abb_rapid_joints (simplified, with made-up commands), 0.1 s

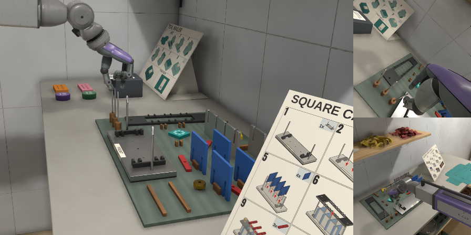R joints 3 86 100 4 -50 -7, 738 -8 951, 0 0 -100, 100 5 0, 7, tips 15 27 122, 16 61 122, 7 37 86, -9 32 78, -18 32 70. Torso joints 690. Base. Camera 388 -1070 1229, 43 84 -32, 90 -44 4
MoveAbsJ [2.8,86.2,99.5,4.2,-49.5,-7.4], v10, fine, tool0;
g_MoveTo 6.7;
Set_thumb [15.3,26.9,122.3];
Set_index [16.4,60.6,121.9];
Set_middle [6.7,36.5,86.4];
Set_ring [-8.7,31.7,78.1];
Set_little [-18.2,31.8,70.3];
Set_torso [690.4];
Set_base [0.0,0.0,0.0];

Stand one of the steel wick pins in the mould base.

g_MoveTo 0.6;
Set_thumb [14.8,32.9,121.8];
Set_index [15.7,60.5,122.1];
Set_middle [6.7,36.5,86.3];
Set_ring [-8.9,31.6,78.1];
Set_little [-17.6,31.9,70.5];
